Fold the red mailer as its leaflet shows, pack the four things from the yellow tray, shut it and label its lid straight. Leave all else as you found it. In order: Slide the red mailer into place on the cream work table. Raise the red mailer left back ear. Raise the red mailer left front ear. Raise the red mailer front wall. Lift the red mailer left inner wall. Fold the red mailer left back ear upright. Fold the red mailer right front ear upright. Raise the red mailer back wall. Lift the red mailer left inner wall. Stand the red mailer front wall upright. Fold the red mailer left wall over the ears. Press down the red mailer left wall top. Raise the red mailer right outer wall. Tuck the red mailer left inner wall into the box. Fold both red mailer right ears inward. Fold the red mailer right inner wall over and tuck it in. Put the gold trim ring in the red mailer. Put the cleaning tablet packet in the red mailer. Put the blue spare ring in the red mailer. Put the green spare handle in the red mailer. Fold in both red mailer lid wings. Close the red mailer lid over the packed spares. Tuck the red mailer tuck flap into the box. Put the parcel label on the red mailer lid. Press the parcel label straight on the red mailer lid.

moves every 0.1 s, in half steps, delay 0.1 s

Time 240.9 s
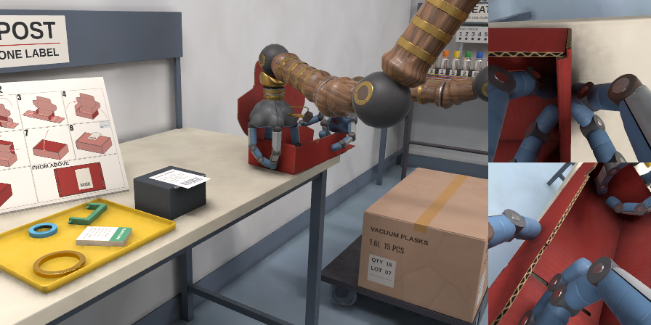C517 R557590609445550433421496562152t500447678i475500612m500619673r517500647e678542593 L518594570500600499513499401018t500512675i525497673m502474674r489501674e565535477

L505502502500498500500
L505506502t499479485i483507490m496520488
L505508502
L505508502t499479485i483508491m495519489
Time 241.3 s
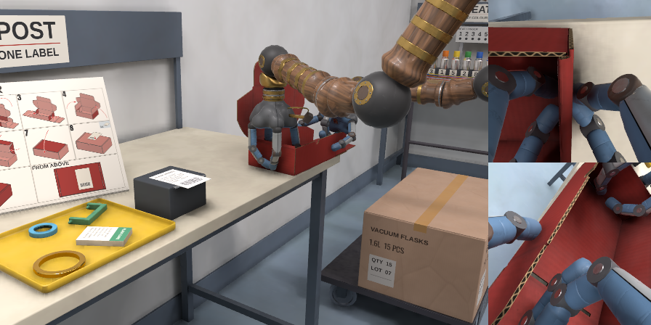C517 R557590609446550433421496561152t500447678i475500612m499619673r517500647e678542593 L518595570500600499514499401018t500512675i525498673m502474674r489501673e565535477

L505510502
L505514502
L505516502
L507516501t499479485i485507492m495518490r524500483
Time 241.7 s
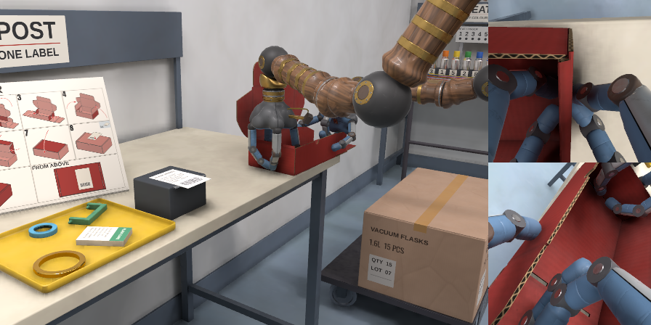C517 R557590609445550433421497561152t500447678i475500612m498619673r517500647e678541593 L518596570500600499514499401016t500511675i524499672m501476673r490501673e565535478

L507516501t500482488i481501489m499521488r524499482
hold
hold
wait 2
Rt500499498
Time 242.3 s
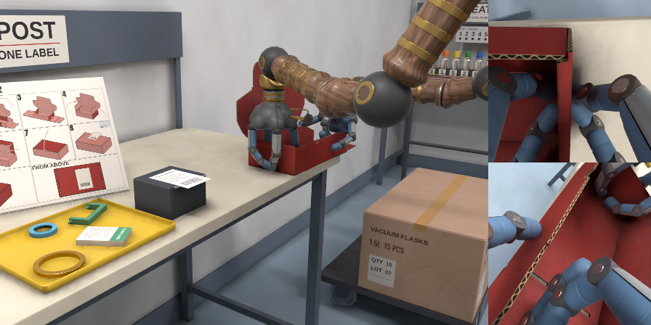C517 R557590609446550433421497561152t500447678i475500612m498619673r517500647e678541593 L518596570500600499514499401014t500511674i522497672m502477673r490501672e565535477

Rt500489497
Rt500489497
Rt500489496
Rt500497497
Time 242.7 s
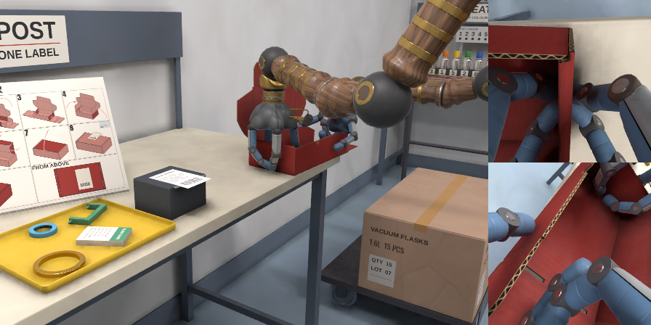C517 R557590610445550433422496562154t500437676i475500612m498611677r517500647e678542593 L518596570500600499514499401013t500511674i521497671m503478672r491501672e565535477

Rt500506498
Rt500512499
hold
hold
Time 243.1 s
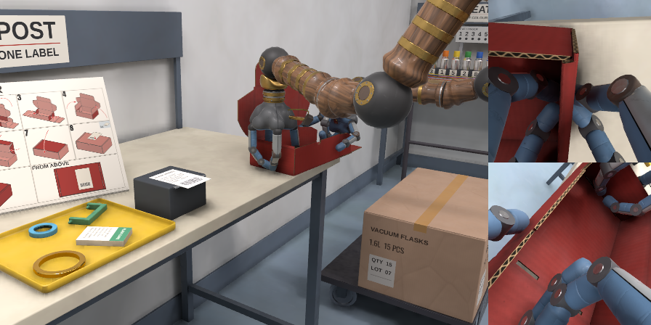C517 R557590609445550433422496562152t500433674i475500612m499605679r517500647e678542592 L518596570500600499513499401012t500510674i521497671m503478672r491500672e565535477

Rm502492503
hold
Rm502491503
L505512502
L506514506502502499500
L507518508
L507520508
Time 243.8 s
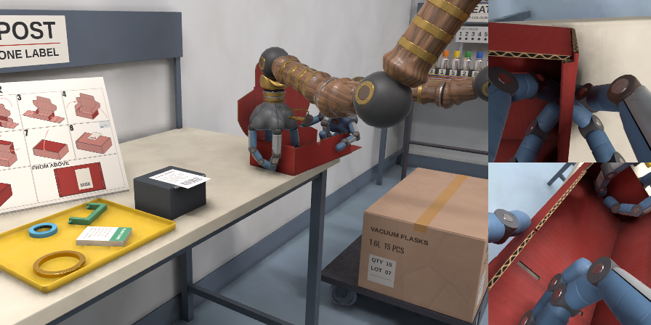C517 R557590609445550433421496561152t500434674i475500612m499606678r517500647e678542593 L518596570500600500513500401012t500510674i521498671m503478672r491500672e565535477

L507522508
hold
hold
Lm497515490
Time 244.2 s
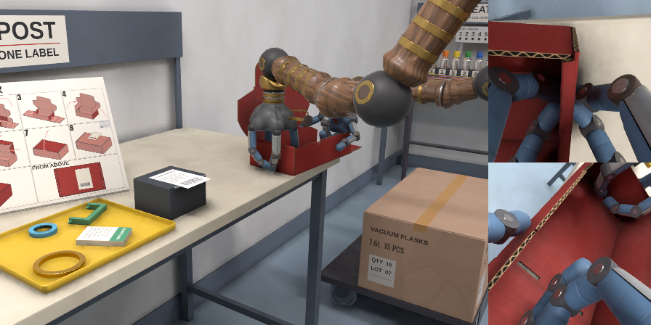C517 R557590609445550433421496561152t500434674i475500612m499606678r517500647e678541593 L518597570499600500513500401011t500511674i520498670m503480671r491501672e565535478

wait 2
L506512503t500491495i493501496m498508496r512499493
L505502502500502500500t500501500i500500501m500500501r501500500
L506494503500506500500i501500500m500499500r499500500
L509486504502510499500t500501500i501500500m499499500r499500500
L509482504502508499500t500500499i501501499m499498499r499499499
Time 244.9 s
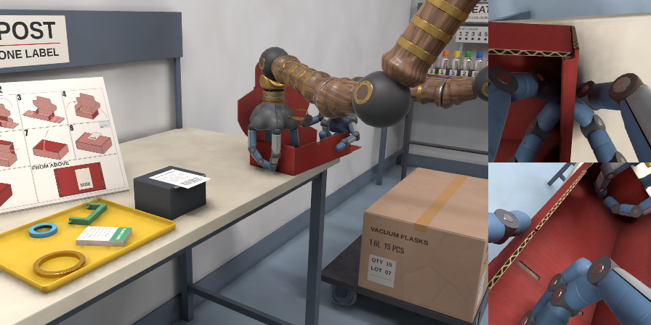C517 R557590609445550433421496561152t500434674i475500612m499606678r517500647e678542593 L518596571499600499511499401015t500514676i522498671m505479672r489502673e565535478

L509482504t500500499i501501499m499497500r499498499
L508486502t500511500i510502503m498488504r488497502
L508490502t500516501i516502506m497486506r482495504
Lt500517501i520503507m497487506r480494505
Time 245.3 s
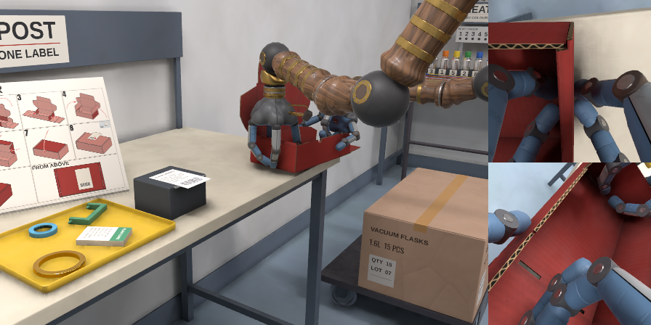C517 R557590609446550433421496561152t500434674i475500612m500606678r517500647e678542593 L519593571499600500507500400025t500519677i526498672m503475672r484504674e565534478

Lt500513501i518503506m498492504r484495504
Lt500498500i500501501m498502501r502499500
Lt500483495i478500492m499517493r522501491
Lt500473489i462499483m499531484r536502481
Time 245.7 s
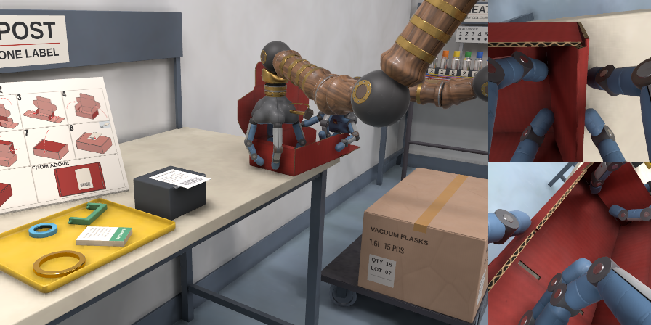C517 R557590608446550432421496561152t500435674i475500612m500606678r517500647e678542593 L520593572500600500507500400054t500536678i545501679m501462678r465498679e565534478

Lt500476488i465499482m499532482r535501479
Lt500483491i482500491m499518491r526499485
Lt500492496i498503501m497504500r513496494
Lt500497499i507506505m496495504r504494499
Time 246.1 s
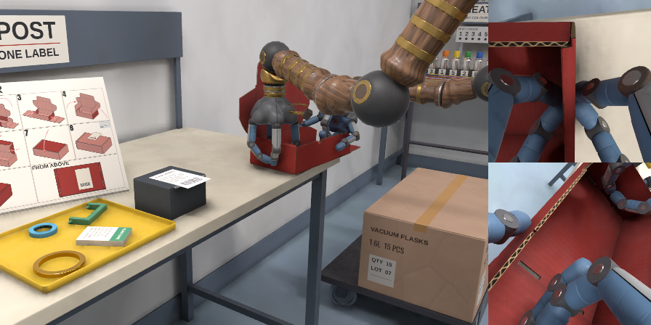C517 R557590609446550433421496561152t500434674i475500612m500606678r517500647e678541593 L519593571500600500507500400013t500517672i516497668m502484668r486504670e564534478

Rt500500505 Lt500502502i514507508m496488507r497493503
Lt500504502i516507507m496485507r494493503
Rt500501504 Lt500505502i512503504m498488505r493493503
Rt500504502m501494502 Lt500504502i506499501m500492502r493495503
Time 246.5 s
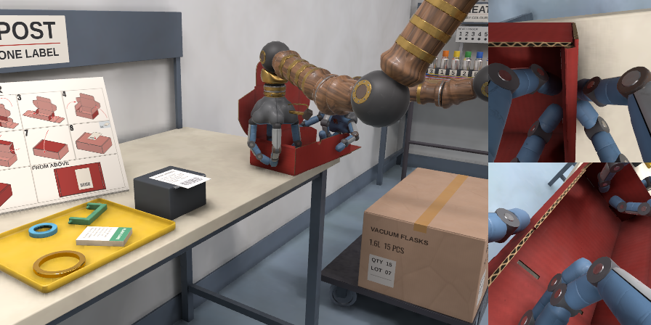C517 R557590609446550433421496561153t500432678i475500612m500604679r517500647e678541593 L519593571500600500507500400026t500520675i528503676m500474675r482502674e565534478

Rm501495502 Lt500504502i503498501r494496503
Rt500504502 Lt500503502i502498501m501496501r495498502
Lt500503501i503499501
Lm500497501
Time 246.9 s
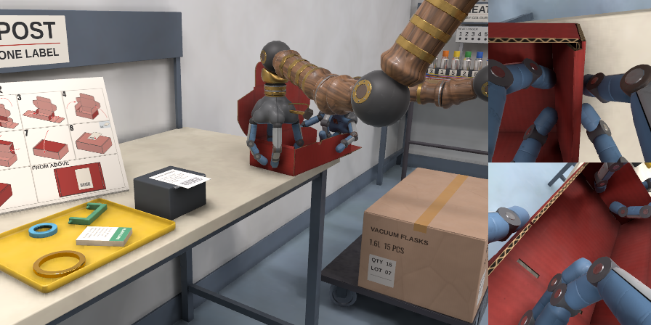C517 R557590609446550432421496561154t500430681i475500612m499604679r517500647e678541593 L519593572500600500507500400039t500525677i534501677m500467677r475500678e564534478

hold
Li499500500m500501500r501499500
Lt500497499i494500498m500505499r505499498
Lt500495498i492500497m500507498r507499497
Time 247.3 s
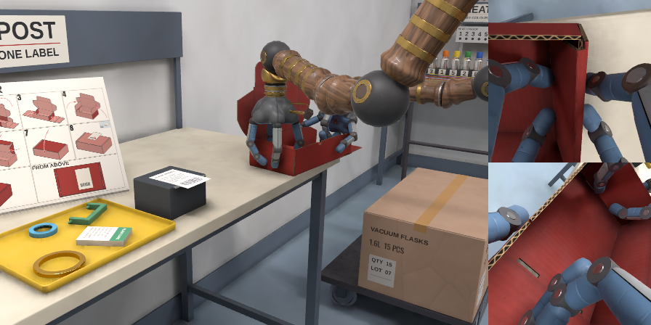C517 R557590609446550432421496561155t500430682i475500612m500604679r517500647e678541593 L519593572500600500507500400043t500527678i536501678m500464678r473500678e564534478

hold
Li497500499m500502499r505499498
Lt500498500i502501501m499498501r503499500
Lt500499500i504501502m499496502r501499500
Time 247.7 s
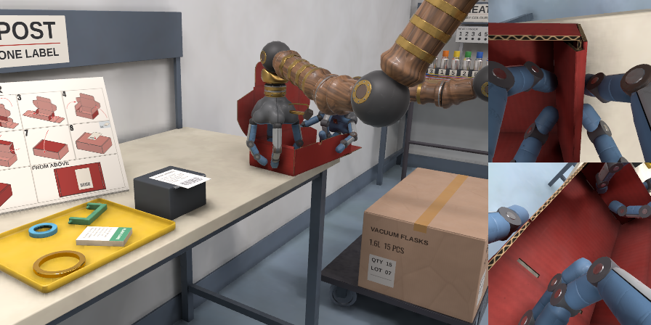C517 R557590609446550432421496561155t500430682i475500612m500604679r517500647e678541593 L519593572500600500507500400036t500526677i530500676m501469676r475500677e565534478

L500502500t500493497i495501498m499505498r510499496
L496506502t500485492i481501491m500519491r522499488
L496506502t500477486i469500482m500532482r533499479
Li475500485m500525485
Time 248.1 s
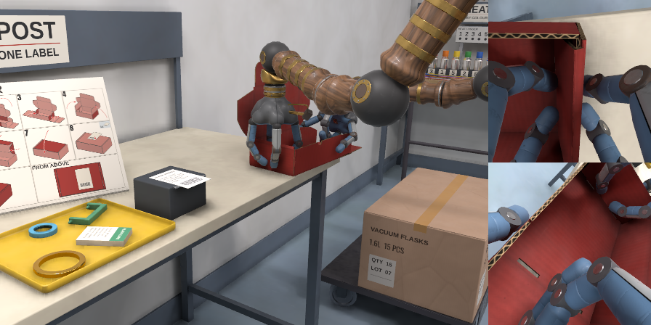C517 R557590609446550432421496561155t500430682i475500612m499604679r517500647e678541593 L519593572500600500507500400029t500522676i527501675m500473675r478500676e564534478

L503498501t500482489i482502490m498515492r526498482
L504498498t500485491i487504493m496511495r523497485
L504498498t500485491i487505493
Li487506493
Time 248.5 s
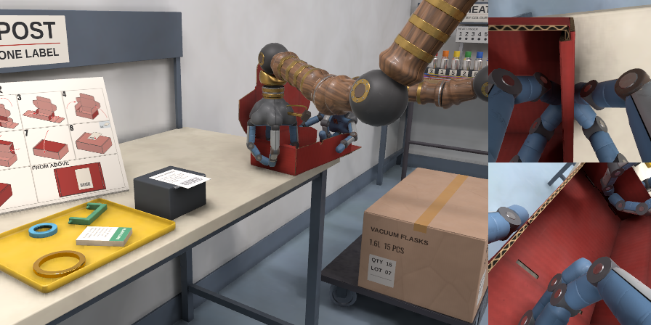C517 R557590609446550433421496561155t500430682i475500612m499604679r517500647e678542593 L518594572500600500507500400011t500515672i516498670m502484670r487502672e564534478

Li487507492m495511493
Lt500485490i487508492r522496484
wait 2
L502500499i487509493m494511494
L502504499
L503506501t500484489i487510492m493510494r523495483
L503510501
L503512501i488511492
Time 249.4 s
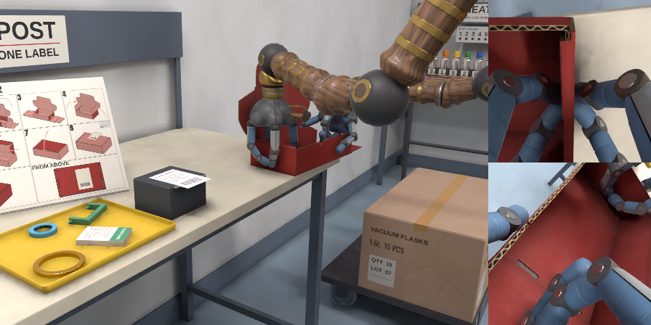C517 R557590609446550433421496561155t500430682i475500612m499604679r517500647e678541593 L518594571500600500507500400011t500515673i516498670m502484671r487502673e564534478

L504516498
L504518498t500483488i488512492m492509495r523494483
L504522500t500487491i484502490m498516489r522498484
L504524500
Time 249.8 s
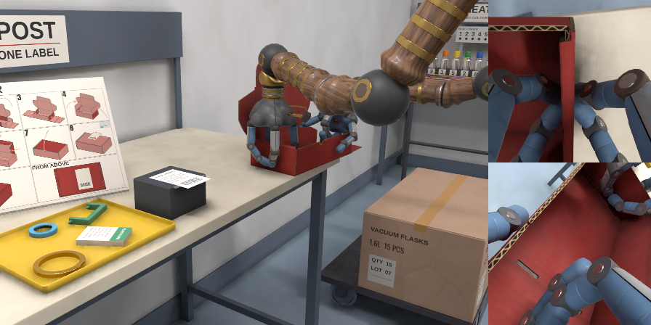C517 R557590609445550433421496561155t500430682i475500612m499604679r517500647e678541593 L518594571500600500507500400010t500514673i517498670m502484671r487502672e564534478

L504526500
L504524500
Lt500488493i485503491m496514491r520497487
hold
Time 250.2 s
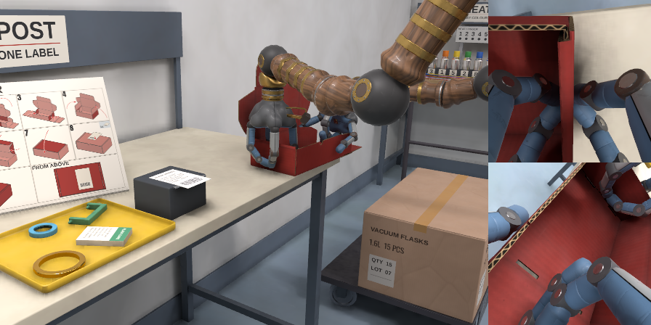C517 R557590609445550433421496561155t500430682i475500612m499604679r517500647e678541593 L518595572499600500507500400008t500514671i516497669m505486669r489503670e564534478

hold
L505524497
L505526497
L504530495
L504532495
L504532495
L504534495
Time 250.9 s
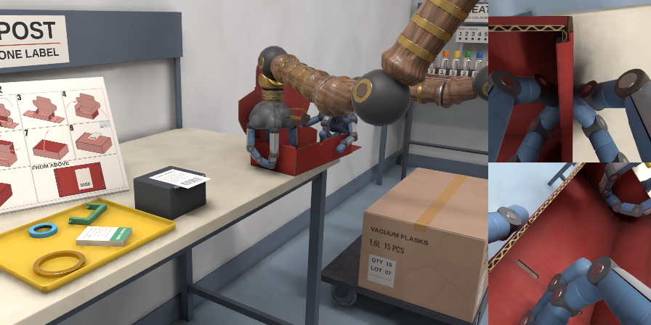C517 R557590609445550433421496561155t500430682i475500612m499604679r517500647e678541593 L518596572499600500507500400008t500513671i516496669m505486668r490504670e564534478

L504534495
L504532495
hold
L504530495
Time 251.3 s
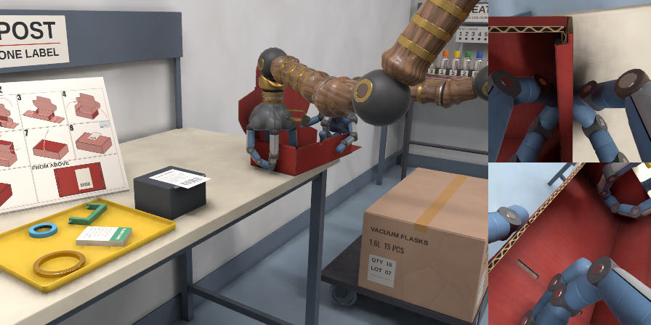C517 R557590609446550433421496561155t500430682i475500612m499604679r517500647e678541594 L517597572499600500507501400008t500513671i516496669m505486668r490504670e564534478

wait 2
Rt500475497m500507498
Rt500472497m500508497
Rt500472496m500509497
Rt500495499m500507498
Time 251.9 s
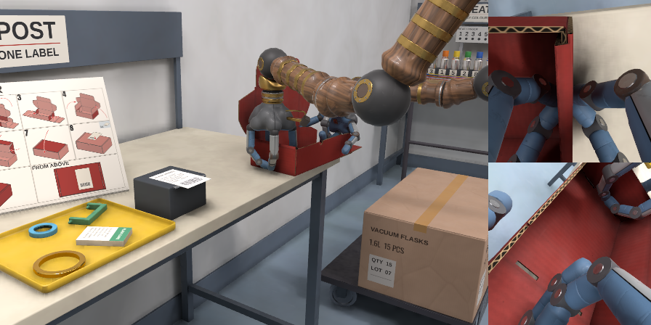C517 R557590608446550433421496561185t500406679i475500612m499611677r517500647e678541593 L517597572499600501507501400008t500513671i516496669m505486668r490504670e564534478

Rt500507501m500502500
Rt500510502m500499502
Rt500507501m500496503
Rm501495503
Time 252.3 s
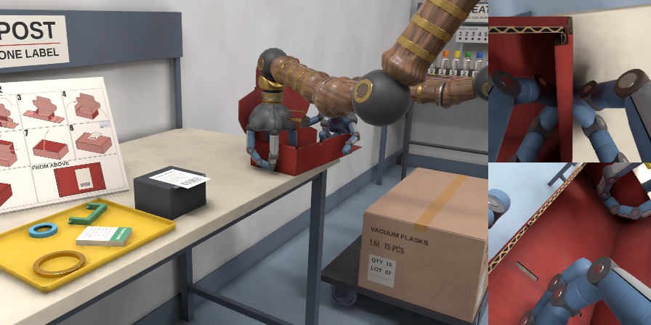C517 R557590608446550433421496561186t500410680i475500612m499615677r517500647e678541593 L517597572499600501507501400008t500513671i516496669m505486668r490504670e564534478

Rm501494503
hold
Rm500496501
Rm499499499
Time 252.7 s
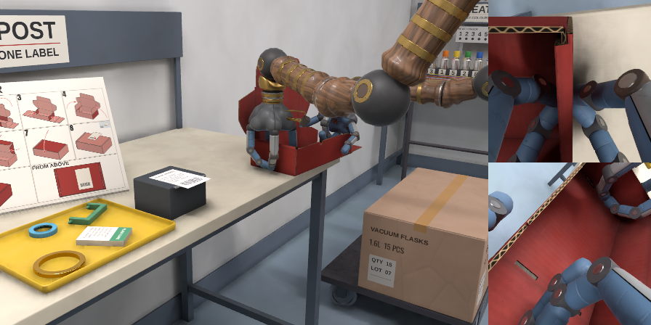C517 R557590609446550433421496561181t500412680i475500612m500613678r517500647e678541594 L517597572499600501507501400008t500513671i516496669m505486668r490504670e564534478

R502500499m499503497
R514496513499502498500m499505496e507496510 L504526495
R528492530501504497500m499506497 L504524495
R539488547501504497500t500501500m500503499 L504522495
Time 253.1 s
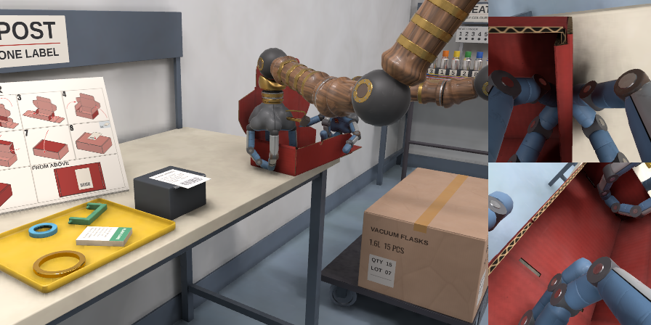C517 R559590611445550433421497561183t500412680i475500612m499615675r517500647e678541594 L517597572500600501507501400008t500513671i516496669m505486668r490504670e564534478

R547486554500506496500t500505499m501499501
R559482563500508496500t500506499m501497502 Li486504492m495514492
R569478560500508496500t500506500 L504520495
R576468531500508496500t500503499m501499501
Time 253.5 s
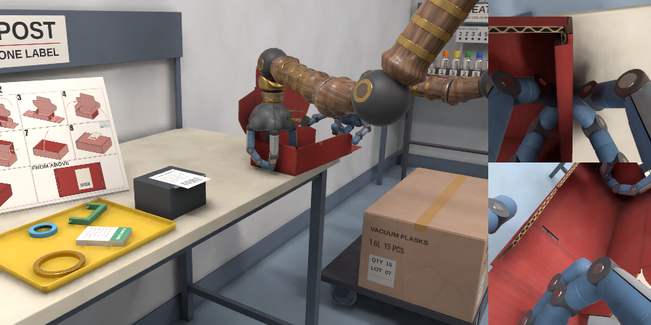C517 R571587623443552436425498566179t500417679i475500612m499615676r517500647e682541594 L517597571500600500507500400008t500513671i516496669m505485668r490504670e564534478

R579458494500508496500t500502500
R569454460499508498500
R558456439499506498500t500501500
R537462425499504498500
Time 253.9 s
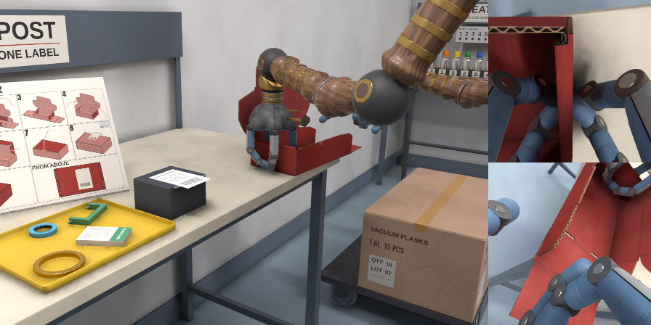C517 R587578621439553441430500571176t500420679i475500612m500615676r517500647e685546578 L518597571499600500507500400008t500513671i516496669m505485668r490503670e564534478

R516470416499504498500
R500480407499506498500e461500387
R482488400499506498500e471492388
R470492395501504497500e475486391
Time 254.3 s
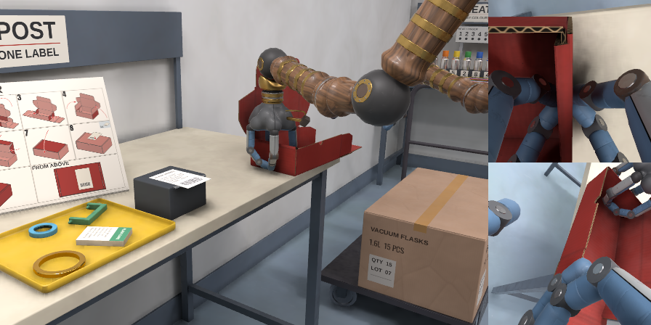C517 R590572604436553444434500575175t500420679i475500612m500615676r517500647e676547551 L517597571500600500507500400008t500513671i516496669m505485668r490503670e564534478

R467494397501506497500
R463496399499506498500
R460498401500504500500
R457498405500502500500e493472415
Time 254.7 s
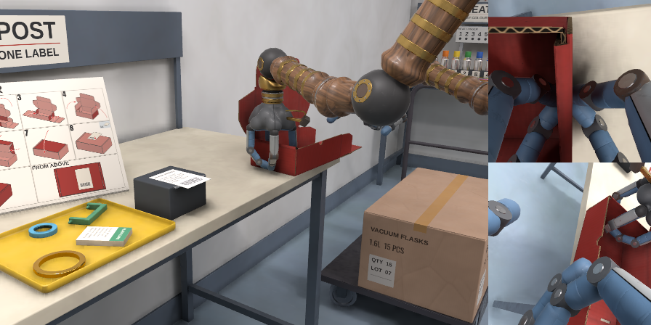C517 R582571582434554448438500579175t500420679i475500612m500615676r517500647e671543527 L517597571500600501507501400008t500513671i516496669m505485668r490503670e564534478

R455500408e494472426
R451502410e495470432
R450504409500500500500e473458421
R449506410e444440410
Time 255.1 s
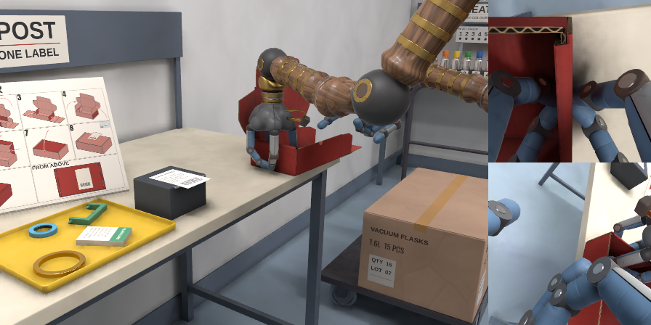C517 R571571562434554448438500579175t500420679i475500612m500615676r517500647e669537510 L517597571500600501507501400008t500513671i516496669m505485668r490503670e564534478

R443506415e438436415
R440506428e451448440
R441508446e480474472
R448510462e501498497
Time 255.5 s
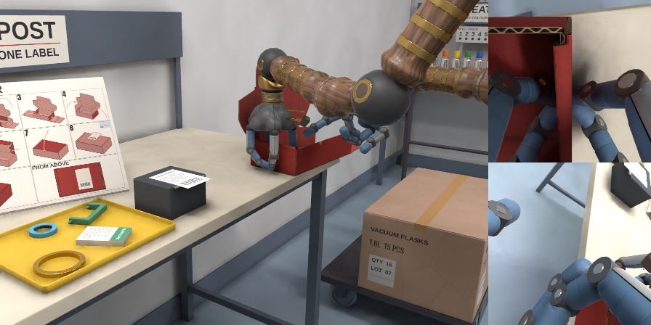C517 R558573544434554448439500579175t500420679i475500612m500615676r517500647e658524493 L517597571500600501507501400008t500513671i516495669m505485668r490503670e564534478

R456510474
R469508485
hold
R500500500
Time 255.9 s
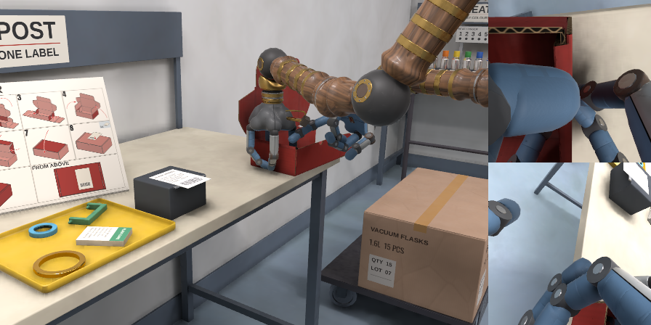C517 R549575539434555448438500579175t500420679i475500612m500615676r517500647e657524493 L517597571500600501507501400008t500513671i516495669m505485668r490503670e564534478

R503500501
hold
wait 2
R502500504
hold
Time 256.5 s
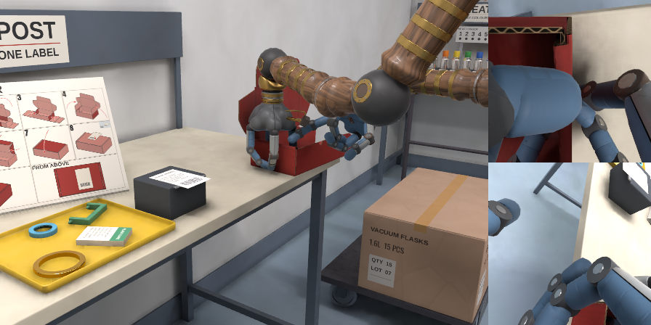C517 R549575539434554448439500579175t500420679i475500612m500615676r517500647e657524493 L517597571500600501507501400008t500513671i516495669m505485668r490503670e564534478

hold
hold
R501506497
R500512496
R501512497
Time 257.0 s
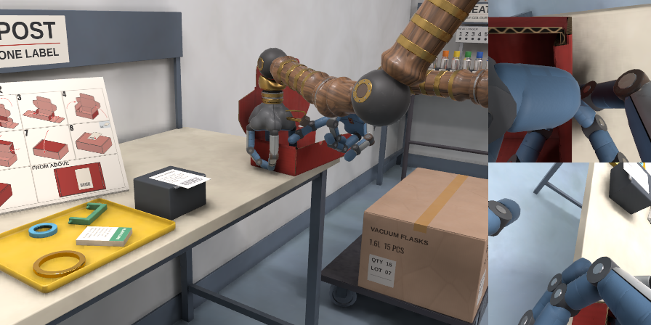C517 R549576539434554448439500579175t500420679i475500612m500615676r517500647e657524493 L517597571500600501507501400008t500513671i516495669m505485668r490503670e564534478

R500508500
R500508500
R500508500
R502510499m499499500
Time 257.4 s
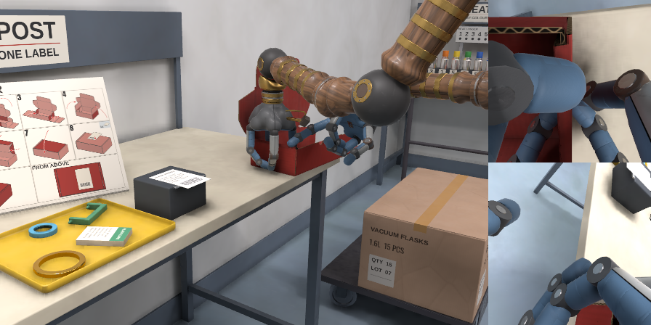C517 R549578539434554448439500579175t500420679i475500612m501615676r517500647e658524493 L517597571500600501507501400008t500513671i516495669m505485668r490503670e564534478

R502510499m497499501
R502512499m494498501
R500512500m490497502
R499512498m489496502
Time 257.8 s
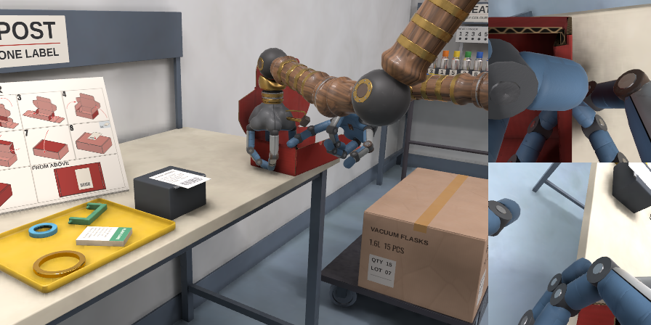C517 R549580539433554449439498579175t500420679i475500612m504615676r517500647e658525493 L517597571500600501507501400008t500513671i516495669m505485668r490503670e564534478

R499512498m489496502
R502512499m489495502
hold
Rm489494501
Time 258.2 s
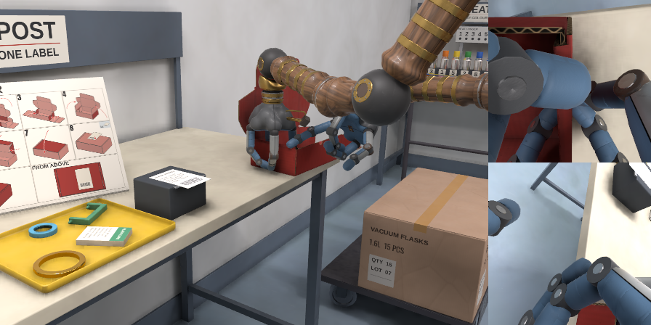C517 R549580539432554450439496579175t500420679i475500612m504615677r517500647e659525493 L517597571499600501507501400008t500513671i516495669m505485669r490503670e564534478

Rm489495501
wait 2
R501510502491500491500m489494503
R502512504490500490500
R504514503490502490500m489493504
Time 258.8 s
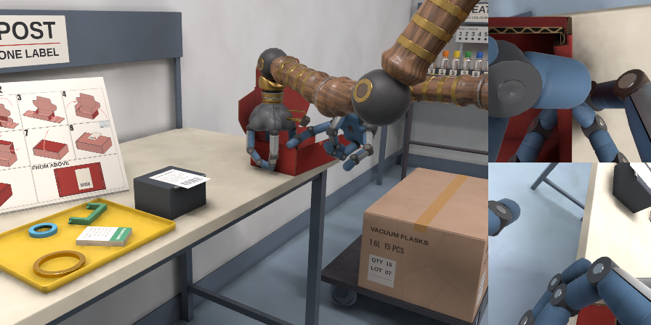C517 R549581539433554450439496579175t500420679i475500612m504615676r517500647e659525493 L517597571499600501507501400008t500513671i516495669m505485669r490503670e564534478

R503516501487502489500m489494504
R503518501487500489500m489495503
R502520504486500487500m489495503
R502520504m489496502
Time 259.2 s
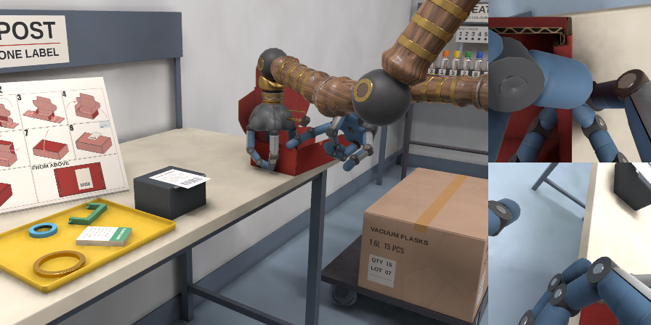C517 R549582539433554450439498579174t500420679i475500612m511614677r517500647e659525494 L517597571499600501507501400008t500513671i516495669m505485669r490503670e564534478

R503520501485500485500m489499500
R503518501485500485500m489504498
R503518501485500485500m489505497
Rm489506498e474500512
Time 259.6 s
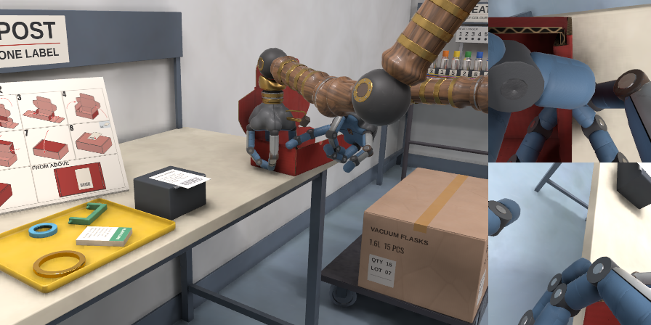C517 R549583540434555449439501579173t500420679i475500612m520613675r517500647e658526495 L517597571499600501507501400008t500513671i516495669m505485669r490503670e564534478

R501514502m489506499
Rm489504501
Rm490500503
Rm490497504
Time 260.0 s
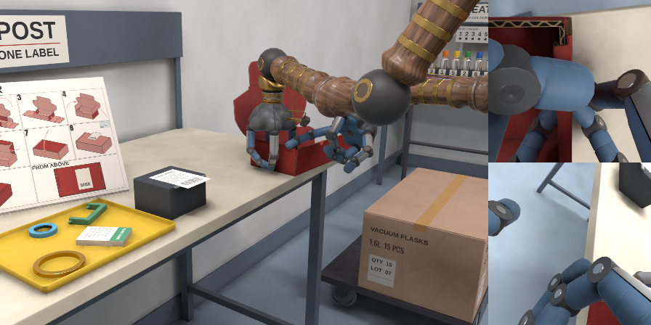C517 R550584540435555448439503579174t500420679i475500612m525614673r517500647e657525495 L517597571499600501507501400008t500513671i516495669m506485669r490503670e564534478

Rm490496505
R500506500m490497504
R503490496494500494500m490499503
R503470494499498498500m489502502
